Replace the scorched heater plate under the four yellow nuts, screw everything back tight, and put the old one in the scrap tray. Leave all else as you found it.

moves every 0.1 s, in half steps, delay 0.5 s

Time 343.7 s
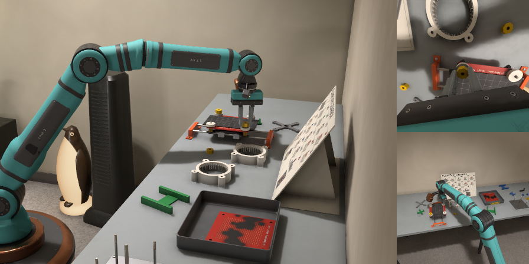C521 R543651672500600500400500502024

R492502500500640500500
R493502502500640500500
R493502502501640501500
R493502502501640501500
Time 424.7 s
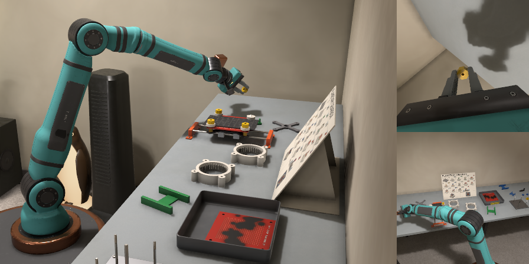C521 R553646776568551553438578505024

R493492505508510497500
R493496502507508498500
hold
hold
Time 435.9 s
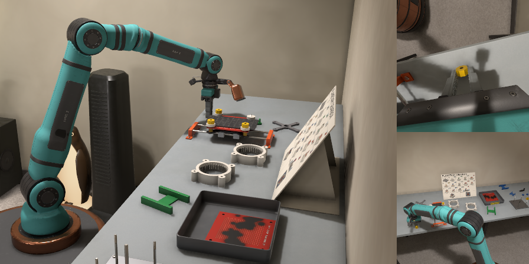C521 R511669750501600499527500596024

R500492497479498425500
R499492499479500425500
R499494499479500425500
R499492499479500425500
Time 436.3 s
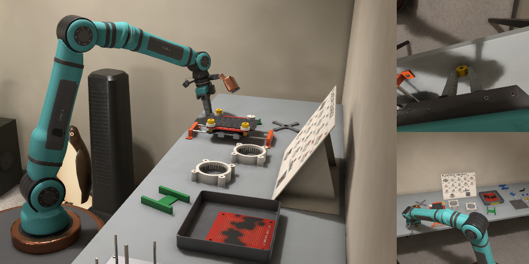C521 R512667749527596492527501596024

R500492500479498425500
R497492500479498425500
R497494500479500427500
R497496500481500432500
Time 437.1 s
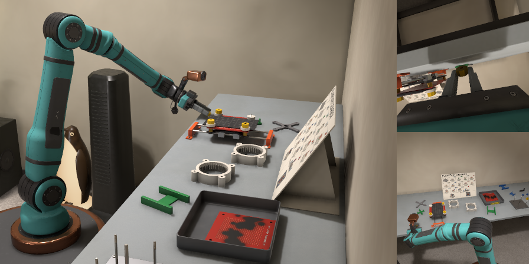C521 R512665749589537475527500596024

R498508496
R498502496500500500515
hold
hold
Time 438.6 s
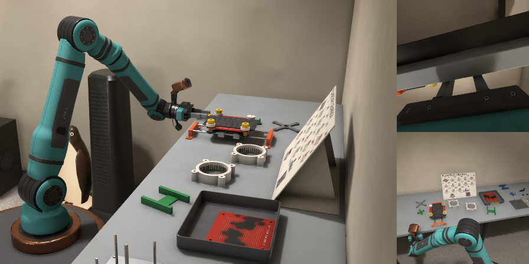C521 R511667750596500473527500596039

R500490503495478547500
R500490503495480544500
R499488501494482543500
R497488500494482543500
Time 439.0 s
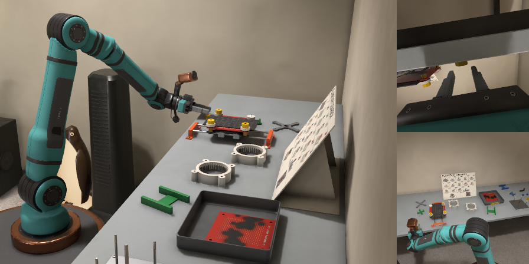C521 R512663750596522480518509598039

R499488499494482543500
R499488499497482543500
R499488499495482544500
R496488499495482544500
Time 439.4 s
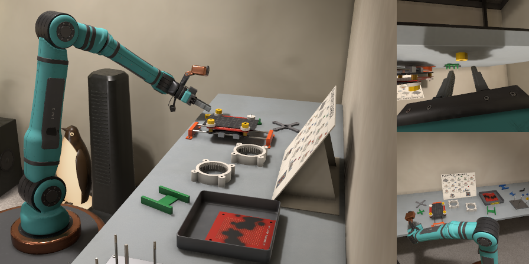C521 R513661750586550491501516599039

R494488500494482543500
R493486499494480546500
R493482499492476557500
R491478498491470570500
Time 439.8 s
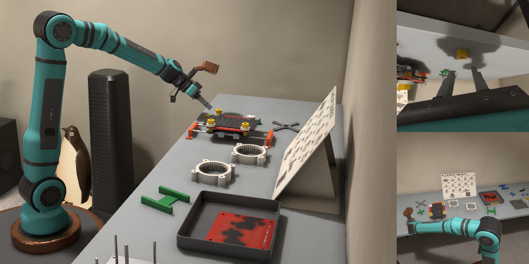C521 R513660751572570497486518597039

R491482498491468576500
R490492496492470571500
R493518496494480551500
R493542496494488530500
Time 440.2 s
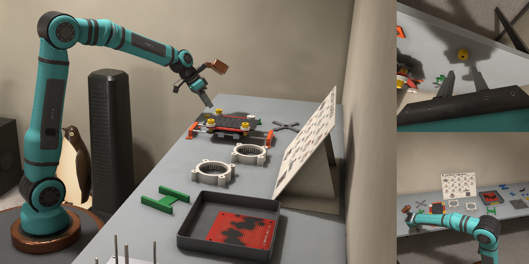C521 R512658751552586501471516594039

R496554496
R496548496499498504500
R499530499
hold
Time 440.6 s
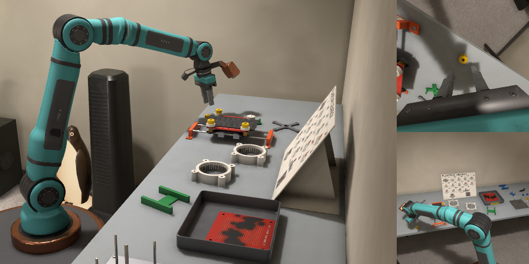C521 R511655751513599501451505587039

hold
hold
hold
R498504496500504500500
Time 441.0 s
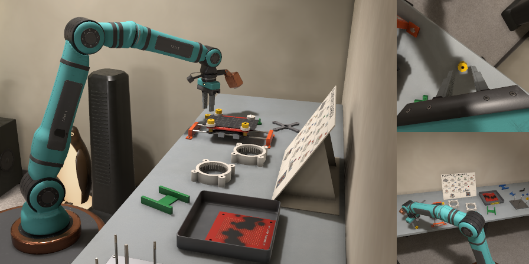C521 R510663750500600499446501584039

R498510496500506500500
R498520496500508500500
R500524497501508499500
R499522499
R499516499
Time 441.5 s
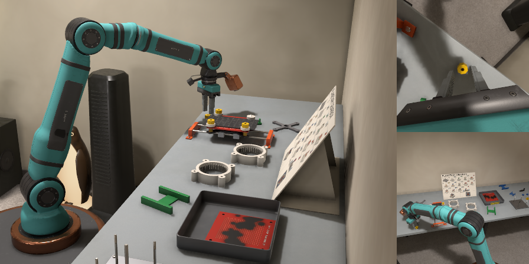C521 R510665751500600500446500584039

hold
hold
hold
R498498496500500500481
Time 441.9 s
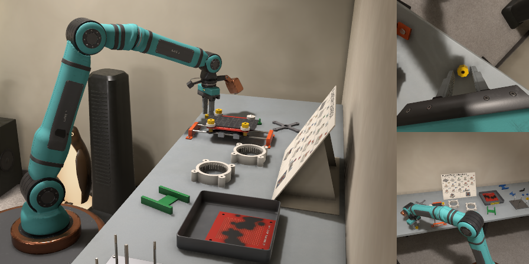C521 R510669750500600500450500586039

hold
hold
R499496499
hold
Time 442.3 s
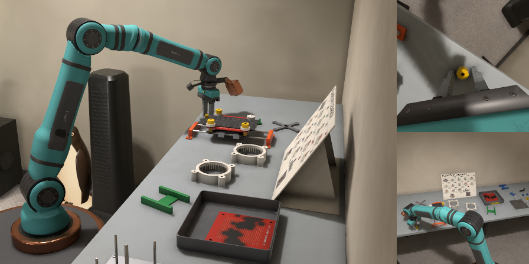C521 R510671750500600500450500587039

R499496499500500500494
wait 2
R499480499
R499460499500498500500
R499428499500486500500
R500404497500468500500
R505390491500436500500
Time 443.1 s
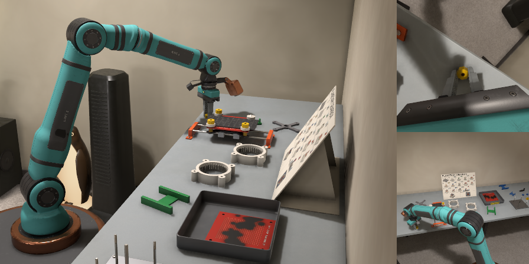C521 R510671750500600500450500587024

R513390482500406500500
R533416460500386500500
R552448436500378500500
R569478417501378501500
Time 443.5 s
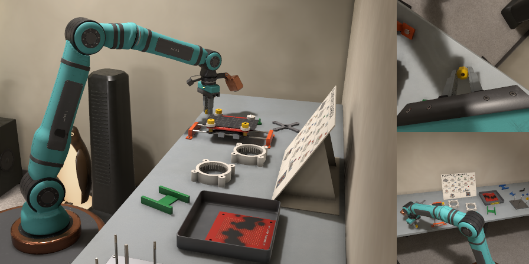C521 R510664750500600500447500585024

R577492408500380500500
R580496405500382500500
R580498405499382499500
R580498405499382501500
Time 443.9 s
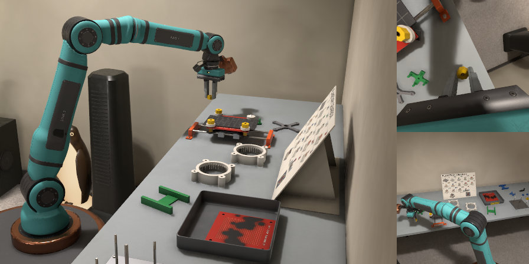C521 R513647747501600500411501545024

R580498405497382500500
R580498405497382500500
R581498404499380499500
R576500410500386500500
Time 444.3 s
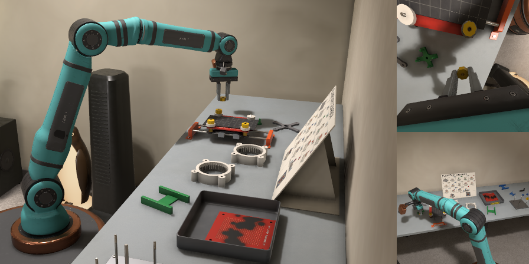C521 R527646732500600501403501476024

R564506426500406500500
R544512448500434500500
R523516472499464499500
R508514488
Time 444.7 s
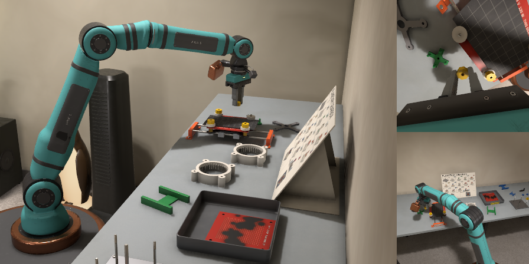C521 R541646716500600500441500419024

R500508497
hold
hold
hold
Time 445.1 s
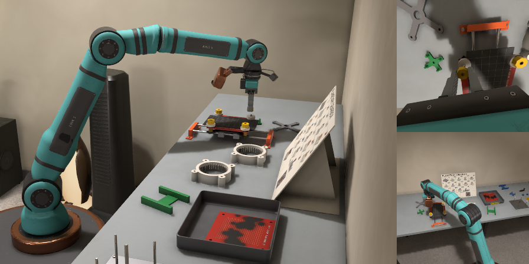C521 R551647704499600501490501401024

hold
hold
R499498501
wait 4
R496498499
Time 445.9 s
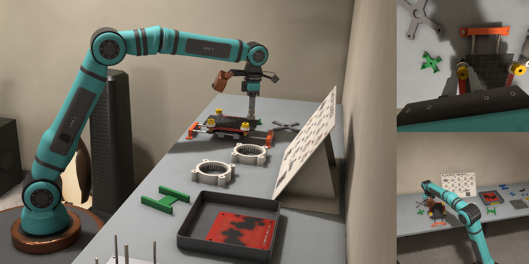C521 R552649703500600500493500400024

R496500499
R496502499
R497506500
R499508499
R499510499
hold
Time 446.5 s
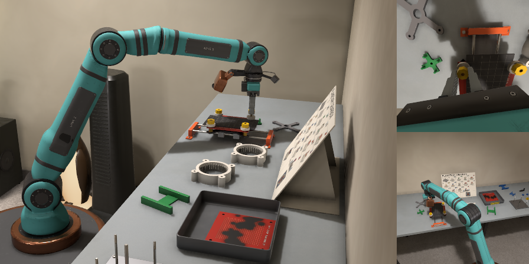C521 R552649704500600500493500400024

R497504500
hold
hold
R497500500500544500500
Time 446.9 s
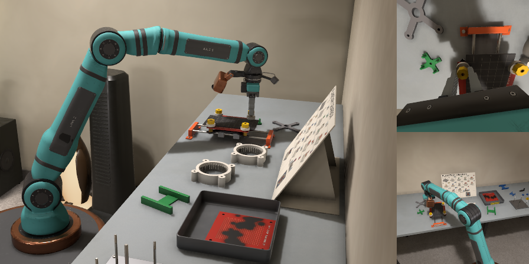C521 R552650704500600500493500400024

R497500500500590500500
R497500500500630500500
R497500500500638500500
R497500500500640500500
R497502500500640500500
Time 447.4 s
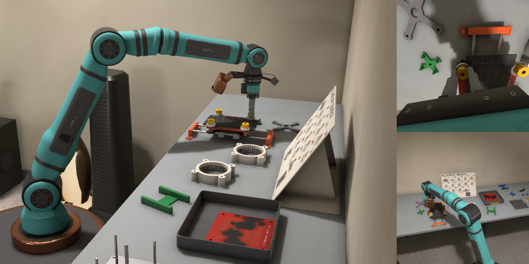C521 R552651703500600500493500400024

R497502500500640500500
R497502500500640500500
R497502500500640500500
R497502500500642500500
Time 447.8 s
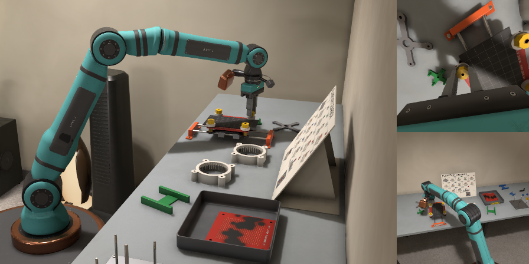C521 R552651703500600500437500422024

R497502500500642500500
R497502500500640500500
R497502500500640500500
R497502500500640500500
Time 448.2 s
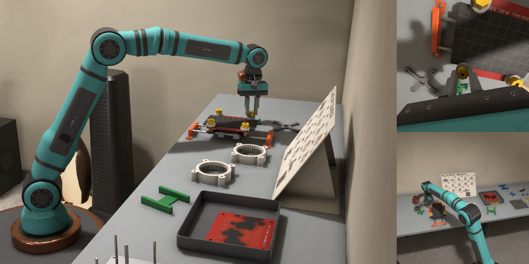C521 R552651703500600500400500492024

R497502500500640500500
R497502500500640500500
R497502500500640500500
R497502500500640500500
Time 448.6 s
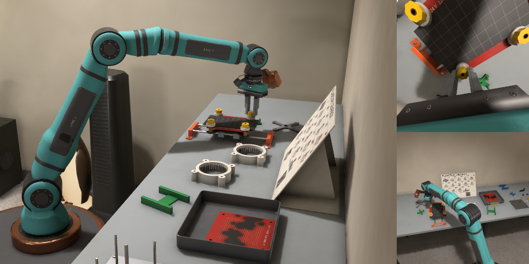C521 R552651703500600500427500568024

R497502500500640500500
R497502500500640500500
R497502500500642500500
R497502500500642500500
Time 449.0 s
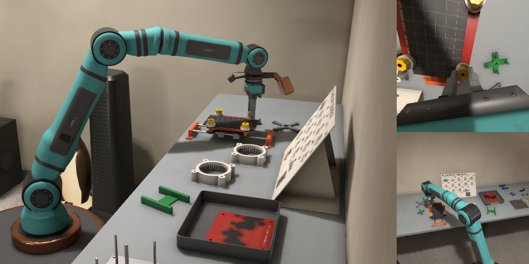C521 R552651703500600500500500600024

R497502500500640500500
R497502500500640500500
R497502500500640500500
R497502500500640500500
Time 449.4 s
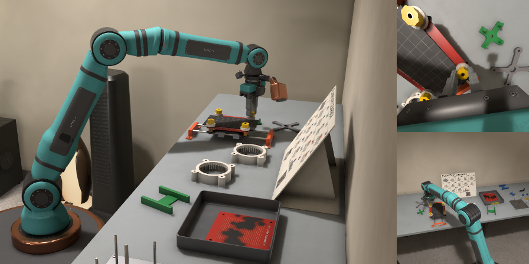C521 R552651703500600500573500569024

R497502500500640500500
R497502500500616500500
R497502500500582500500
R497500500500542500500
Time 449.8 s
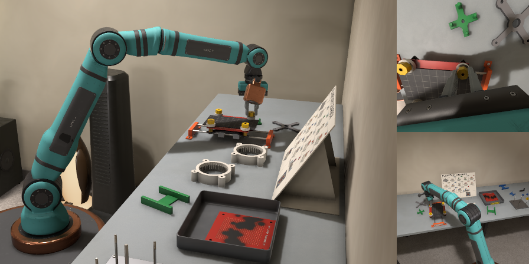C521 R552651703500600500600500493024

R497498500500518500510
hold
hold
R497496500500470500500
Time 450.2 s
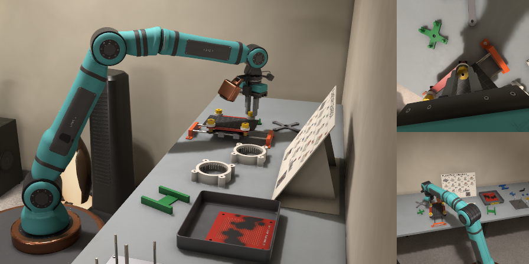C521 R552651703500600500565500424024

R497496500500426500500
R499496499500386500500
R499496499500368500500
R499496499500364500500
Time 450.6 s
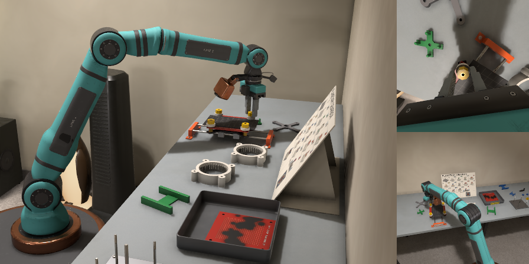C521 R552652703500600500549500413034

R497498500500362500500
R497498500500362500500
R497498500500364500500
R500498500501364499500
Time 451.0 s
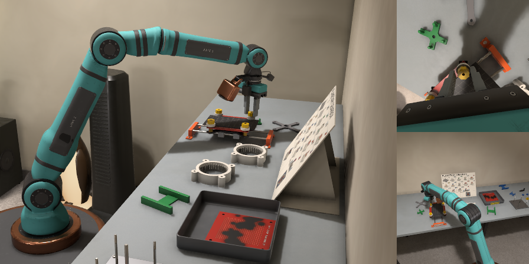C521 R552652704500600500575500434034

R500498500501364499500
R499498499501364499500
R499496499500364497500
R497496500501364499500
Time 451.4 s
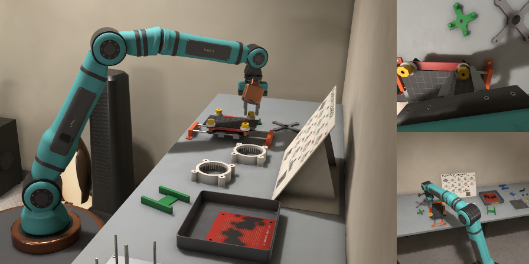C521 R552651703499600500600501509034

R497496500500364500500
R497498500500364500500
R499498499500364500500
R499498499501364499500
